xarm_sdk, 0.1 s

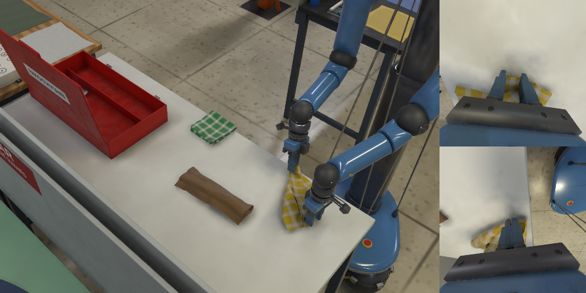R 434 -137 36, 25 17 -95, -97 2 -25, 2. L 552 42 15, 0 0 -100, 99 -11 0, 30. Base. Camera 1457 400 1305, -52 -46 -72, -68 74 3
right.set_servo_cartesian([434.1, -137.4, 36.3, -165.5, 9.8, -88.5])
right.set_gripper_position(18)
left.set_servo_cartesian([552.5, 41.9, 15.1, 179.8, 0.1, 83.7])
left.set_gripper_position(274)
base.move(0.0, 0.0, 0.0)

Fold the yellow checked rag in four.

right.set_servo_cartesian([434.2, -137.5, 36.6, -165.6, 9.8, -88.6])
right.set_gripper_position(23)
left.set_servo_cartesian([552.6, 41.9, 12.8, 179.8, 0.1, 83.7])
base.move(-0.2, 0.1, 0.0)
